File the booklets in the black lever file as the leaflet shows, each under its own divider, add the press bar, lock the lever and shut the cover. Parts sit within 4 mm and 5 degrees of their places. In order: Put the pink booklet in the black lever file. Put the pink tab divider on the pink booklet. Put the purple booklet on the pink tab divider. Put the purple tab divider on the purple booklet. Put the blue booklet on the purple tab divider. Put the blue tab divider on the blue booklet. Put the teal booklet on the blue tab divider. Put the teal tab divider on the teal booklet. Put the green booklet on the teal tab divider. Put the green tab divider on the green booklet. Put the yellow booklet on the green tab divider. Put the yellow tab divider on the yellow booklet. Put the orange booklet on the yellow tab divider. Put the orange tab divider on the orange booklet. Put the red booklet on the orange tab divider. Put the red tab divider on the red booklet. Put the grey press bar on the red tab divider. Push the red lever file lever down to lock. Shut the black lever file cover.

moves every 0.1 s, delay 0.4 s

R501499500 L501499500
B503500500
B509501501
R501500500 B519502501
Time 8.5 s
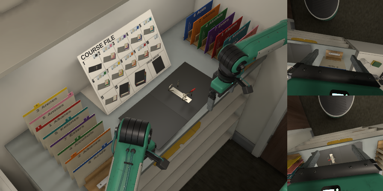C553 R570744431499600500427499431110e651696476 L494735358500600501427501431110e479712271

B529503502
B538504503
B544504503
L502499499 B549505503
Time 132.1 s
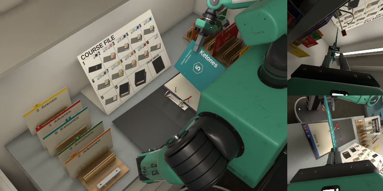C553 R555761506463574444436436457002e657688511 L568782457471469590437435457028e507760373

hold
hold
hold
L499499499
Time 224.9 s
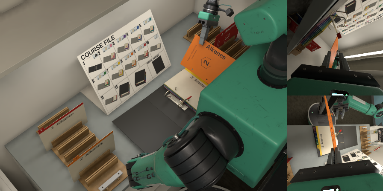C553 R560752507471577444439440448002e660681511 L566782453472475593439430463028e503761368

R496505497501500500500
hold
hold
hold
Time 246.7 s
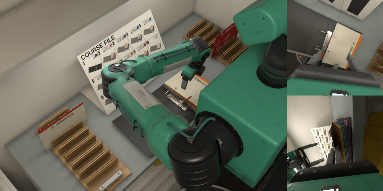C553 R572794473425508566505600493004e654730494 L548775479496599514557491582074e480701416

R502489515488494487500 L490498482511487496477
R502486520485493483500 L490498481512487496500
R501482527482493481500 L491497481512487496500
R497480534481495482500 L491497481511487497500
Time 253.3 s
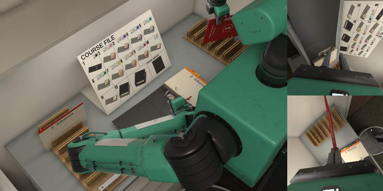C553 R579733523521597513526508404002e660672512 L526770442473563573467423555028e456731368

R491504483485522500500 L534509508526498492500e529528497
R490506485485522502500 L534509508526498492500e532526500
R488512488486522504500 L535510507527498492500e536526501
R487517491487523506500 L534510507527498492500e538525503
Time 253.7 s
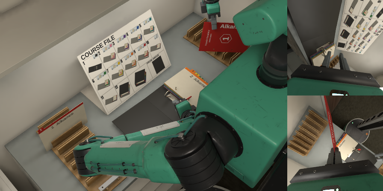C553 R574734515521596483494484402002e655673514 L533772445474551582462417540028e461737367

R486521493489524507500 L534509506527498492500e542523506
R486523494490524508500 L534509506526499492500e545520508
R485524495490524508500 L533509505526499492500e548517510
R483526495490523508500 L530508505524499492500
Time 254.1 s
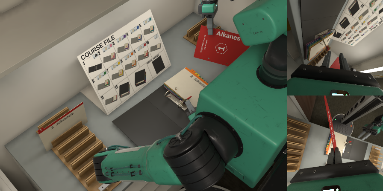C553 R569738509506589455462460417002e656677513 L549777449475516595450414502028e480752367

R481531494492520507500 L523504508519499494500
R479534494494515505500 L513500512513499496500
R480533493 L501496518
R485525495500502501500 L495494518501500499500
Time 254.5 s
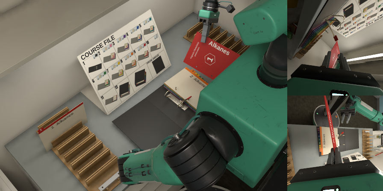C553 R563747508481581445444445438002e660679511 L561781452473486595441424473028e494758369

R492513496 L495495510
hold
R501498497 L501499498
hold
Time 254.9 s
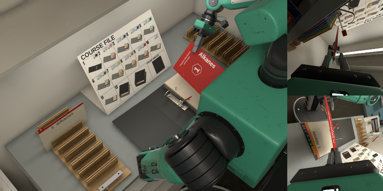C553 R555761506463574443436436457002e658685512 L568782457471469590437435457028e507760373

L498498504
L493495515
L491493524501500500492e498492516
L491492525
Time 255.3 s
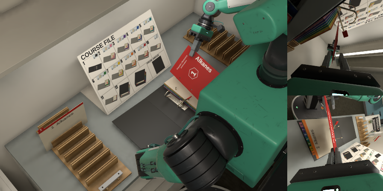C553 R553764505463574444437436457002e656687512 L567781460471469591437435458028e507759375

L493492519500500500478
L496494510
hold
hold
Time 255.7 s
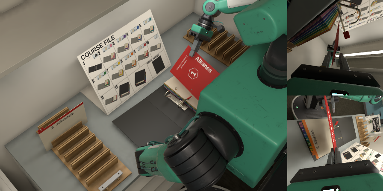C553 R553764505463574444437436457002e656687512 L564779467471469590437435457020e506757380

hold
hold
hold
hold
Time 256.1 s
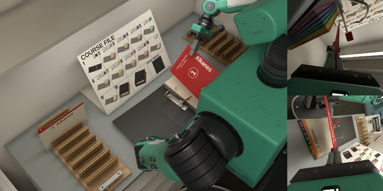C553 R553764506463574444437436457002e656687512 L563778471471469590437435457002e506756380

R501500496500500500528
hold
R500500497
hold
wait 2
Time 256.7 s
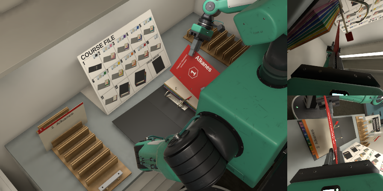C553 R553764506463574444437436457030e656687512 L563778472471469591437435458002e505756381

R502495501500500500540 L502501498500499502500
R507485509500500500540 L506507497497499506500
R508480510502499498540 L508512497493498511500
R504486499507496494540e497489503 L507514498489496515500
R496495485512493491540 L504513500487495517500
R488505473516491489500 L502512501485495519500e501498503
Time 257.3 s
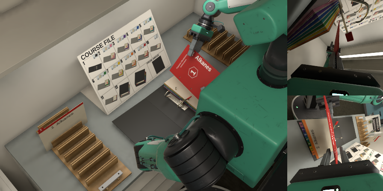C553 R554763506463574444437436457041e657686512 L563778471470469591439433458002e507756381

R485512466517491487500 L500512501484495519500e500498504
R484514464518491487500 L501512501483495520500e502499503
R483516465517491488500 L501513501484495520500e504500502
R482524467512493491500 L500512499485496518500e503499502
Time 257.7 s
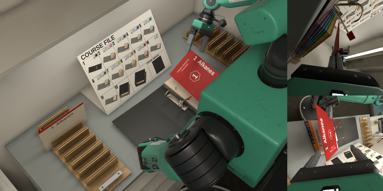C553 R554759505474583451434448446110e653683514 L566785471471479593458415467002e508757380

R482529472508496494500 L499511498487497515500
R486528480 L498509498490498511500
R490520488 L498506498494499507500
R496510494 L500502498497500504500
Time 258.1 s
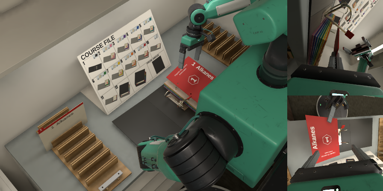C553 R547766491495596471436475428110e634685519 L566790472469493595486402488002e508757381

hold
L500499498
R500498498
hold
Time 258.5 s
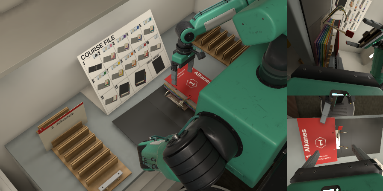C553 R541776484500597476436481425110e626690520 L565794472467500594500400500002e508757381

hold
hold
hold
L499499498
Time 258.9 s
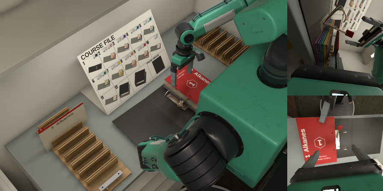C553 R541777484499597476436481425110e625690520 L565794472467501594501400501002e508757381

L498499498
L498500498500501499500
L499500499498501497500
L500502499496500496500
L500502499496500496500
L500501498498500497500
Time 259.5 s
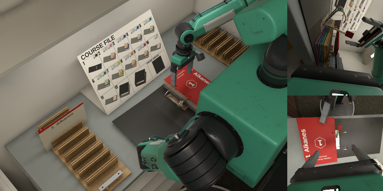C553 R541777484499597476436481425110e625690520 L564794472467501594501400501002e508757381

hold
L500499498500500500500
L500499499
L500499499500500500514
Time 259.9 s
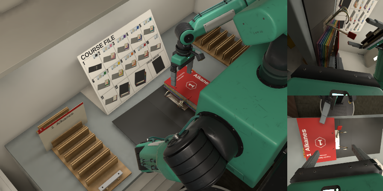C553 R541777484499597476436481425110e625690520 L564795472468508594496400507002e506757380

L500499499500500500506
hold
hold
hold
hold
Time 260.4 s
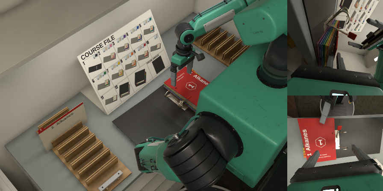C553 R541777484499597476436481425110e625690520 L564795472468509594495400507008e506757379

R500498499500499500460 L501499497
R502498500502496501460 L504497487
R504498501504493502460 L508494476500500500504e498503493
R506498501507490503460 L510491470e497504491
R508497502509487505471 L508489470500499499520e496504490
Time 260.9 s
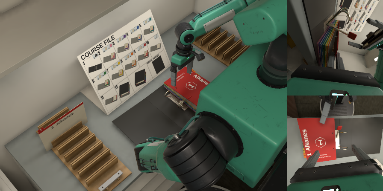C553 R541777484500597476437481425097e625690520 L564795471468509594495400507006e506757379

R509497503510484505500 L499489477496498496500
R510497504510483505500 L490489483492497493500
R510497504510483506500 L480488483487495489500
R510497505511482506500 L474486479483493485500
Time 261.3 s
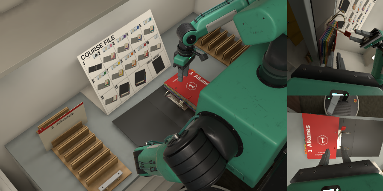C553 R543776485498599484449485416028e627689520 L568792461468509594494400508030e505759375

R510497504511482506500 L469484477481493483500e472498479
R510497503511483506500 L464482475480493484500e468494480
R509497503511483506500 L454481478482494487500e462489479
R509497504511482505500 L445480480485495490500e456485477
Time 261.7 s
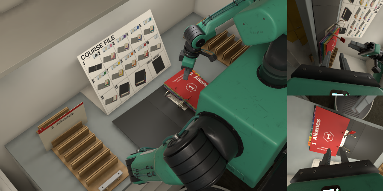C553 R547776487493600496469494405028e631687519 L562788454465527590482404522030e499759371

R509496504510483505500 L441481482487496492500e454481476
R509496503510483506500 L440481482487497493500e454477475
R510496502511482506500 L440480482487497493500e455473474
R510496502511482506500 L441480481487496493500e457470474
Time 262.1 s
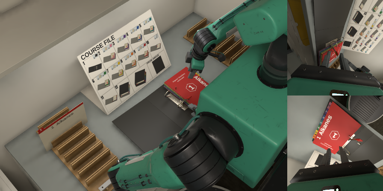C553 R552775489483598511498511401028e640686518 L542780444467560573458421545030e481755359

R509496503511483506500 L441480481487496493500
R509496503511483506500 L441480482487497493500
R509496502511483506500 L440480482486497492500
R509495502511483506500 L440481484486497493500
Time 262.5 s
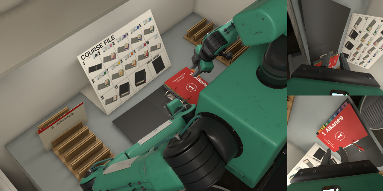C553 R555773491473594519519524405028e647685516 L520772438471574561449434555030e466748351

R509495502511482506500 L439484488486497494500
R509495502510482506500 L439488493485497494500
R509496502510483506500 L438493500484497495500
R509496502511483506500 L438497506484498497500
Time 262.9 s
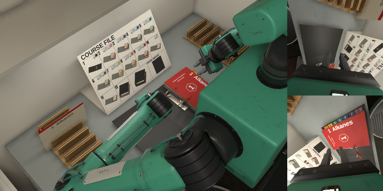C553 R559772493459588525539541417028e657683512 L495764431478587544440452564030e450733339

R509496501511483506500 L438500511484498498500
R509495501510483506500 L439502514484498498500
R509496501509485505500 L439503516483499498500
R507497500508487504500 L444503515485499499500
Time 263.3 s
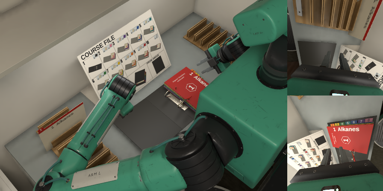C553 R563770494446580526554556437028e668681507 L469760430483596523434472570030e441719333

R505497500506490503500 L454502512488499500500
R504497499504493502500 L466501508491499500500
R503498498502497501500 L483500503495500500500
hold
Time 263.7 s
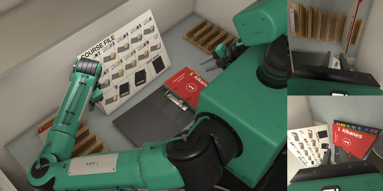C553 R566769495434571522562569462028e678678500 L440761437487599497432494573030e438711347

L500500498
hold
hold
hold
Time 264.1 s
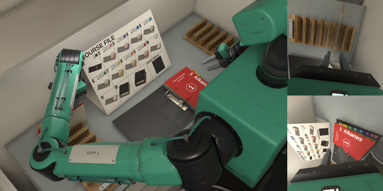C553 R568769495431569520563571469028e680677498 L431761440488599488432501573030e438709353

R500500500 L501500499
R500500500 L501500499
hold
hold
L499509497
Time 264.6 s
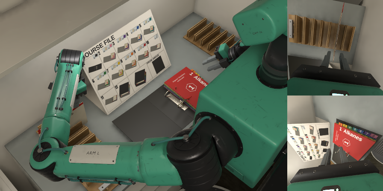C553 R568769495431569520563571469028e680677498 L431761440488599488432500573030e438709353

L497519496501499501500
L496525495
L496524495500500500487e502505499
L497522495500500500500
L497517496500500500483
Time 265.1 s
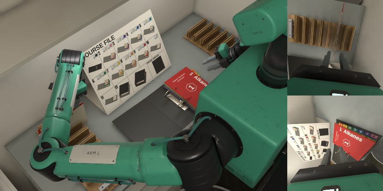C553 R568769495431569520563571469028e680677498 L431764439487598488431500573030e438711353

L499510497
hold
hold
hold
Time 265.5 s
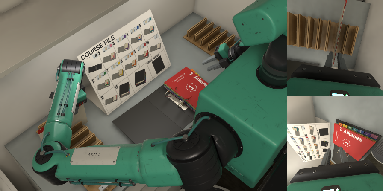C553 R567769495431569520563571469028e680677498 L429774438487598488431500572006e439713352

hold
hold
hold
L500502498
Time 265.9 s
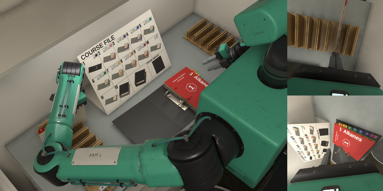C553 R568769495431569520563571469028e680677499 L429775438487598488431500572000e439713352

L501488497501500501500
L501470497502500501500
L503453495504500504500
R501498497501499501500 L507448491507500507500
R501498495505497501500 L512452486513500512500
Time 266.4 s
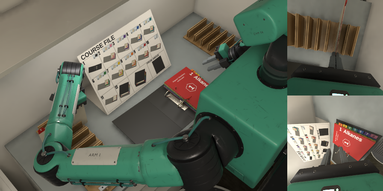C553 R567769495431570520563571469028e680677499 L429773438487598488431499573000e439713351

R500498492511495500500 L516459482518500516500
R499497487517493500500 L518463480520500519500
R499496484521491501500 L520464480519500518500
R499495482524490501500 L532467485512503512500
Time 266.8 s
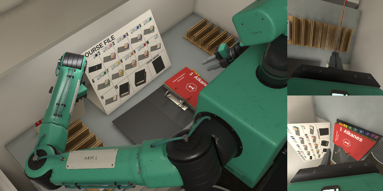C553 R568769495430568521563573472028e680677498 L432754435477597499432485572000e435706343

R499494482525489501500 L545471491504506504500
R498494482525489502500 L556478499494508496500e498495529
R499495482525489502500 L563485504487510491500e495482547
R499495482525489501500 L565490509484513489500e494465557
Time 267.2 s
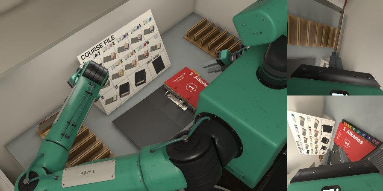C553 R567767489427561531564577502028e678680500 L442739427455586523441452565000e434704329

R499495481525489501500e490519503 L566493512484515490500e496453560
R499494480525489501500e491519502 L563498516485518492500e504451563
R500494479525490501500 L561503519487520494500e511467563
R499494480525489501500 L558509524490522496500e520489562
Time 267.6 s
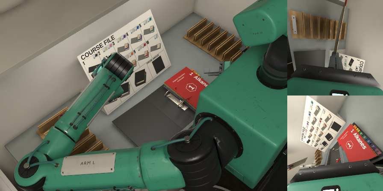C553 R566765481420547538560570539028e673686503 L467732428466593517448466578000e432697345

R499495479525489501500e493517500 L557513529492524497500
R498495479525489501500e497516498 L554515531493525498500
R498495478525489501500 L554516530494525499500
R499494478525489501500 L554516530495525499500
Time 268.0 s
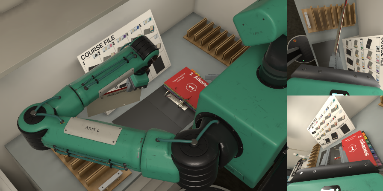C553 R566763473414532540551549571028e669694504 L493734437477597508470486594000e437684371

R498495479523489501500 L553516531495524499500
R495496483520491501500 L551517532496520499500
R490498489515493501500 L547518533497514499500
R483499496508496501500 L536516528499507500500
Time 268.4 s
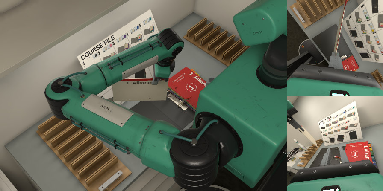C553 R565761466408519536539524589028e668699503 L512740449481598505501495600000e446686389

R478500501 L525512521
R484500501 L512506511
L503501503501500499500
R500499498
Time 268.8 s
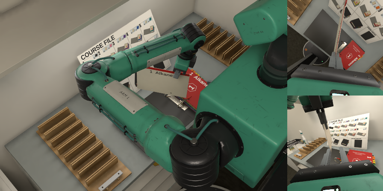C553 R561760461404509528528499596028e664704504 L535748464483598504527501596000e467690410

hold
hold
hold
R487502503
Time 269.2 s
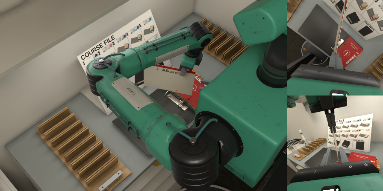C553 R557761462404509528528499596028e661706504 L538750467483598504527500596000e471691413

R475503506500500499490e481506507 L500499498
R470503507
R474502506500500500476
R485501503
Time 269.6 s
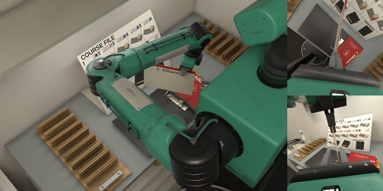C553 R557761462404509528528500596028e661705504 L538750467483599504527500596000e471691412

hold
hold
hold
hold
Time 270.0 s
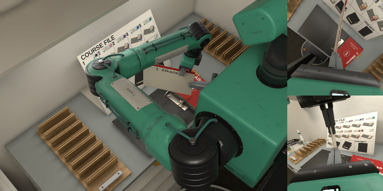C553 R546762465404509528528500596000e653709507 L537750467483598504527500596000e471691412

hold
hold
L504499498500500499530
hold
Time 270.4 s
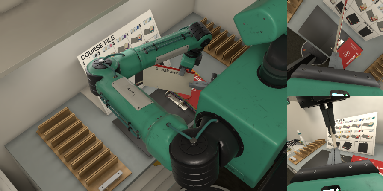C553 R546762465404509528528500596000e653709507 L537750467482598505527500596000e471691412

hold
hold
hold
hold
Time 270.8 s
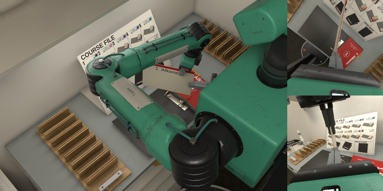C553 R546762465404509528528500596000e653709507 L537750467482598505527500596011e471691412

L500497498500500500540
L500485498500500500540
R501499499 L500473498500500500540
R506500502496502502500 L500469499500500500540
R512502506491504504500 L500474498
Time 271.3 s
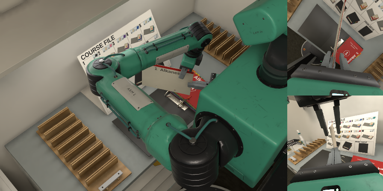C553 R545762465404510528528500596000e653709507 L538750467483598505527500596030e471691413

R519505511485506507500 L500484499
R525506514481508509500 L500494498
R528507516479509510500
R529507516478509510500e514492496 L500500499501501500500
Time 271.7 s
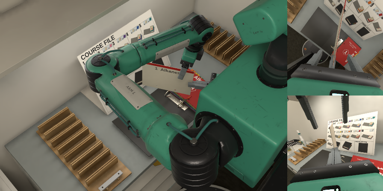C553 R546762466405509529529502596000e653709507 L538741467483598504527500596096e471687413

R528508516478509510500e512492497 L502505501501503499500
R526508515478509510500e510494497 L504512503501505498500
R521512511478509512500 L505519505501507498500
R515515505479509513500 L507523508501509498500
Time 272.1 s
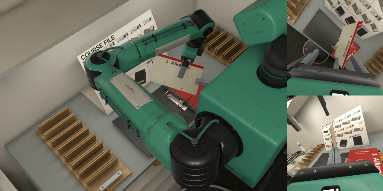C553 R557765473408506538537534586000e662706504 L538737467483598504527501596110e470685413

R509519499479509514500 L508528510501512497500
R505520496480509514500 L510530510501513497500
R503522495480509515500 L510532510502513497500
R503522495481509515500 L510532510502512497500
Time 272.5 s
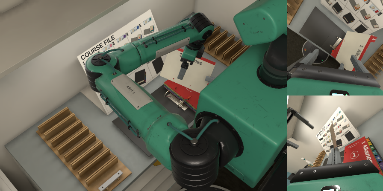C553 R568770479412504547538566565000e664707502 L539743469486599507535499594110e472689413

R504523494481509515500e486527491 L510532510501510497500
R503522494481508515500e486525491 L510531509501507498500
R500521495482506515500e488521491 L509528507
R499520494483504514500 L507525506501501499500
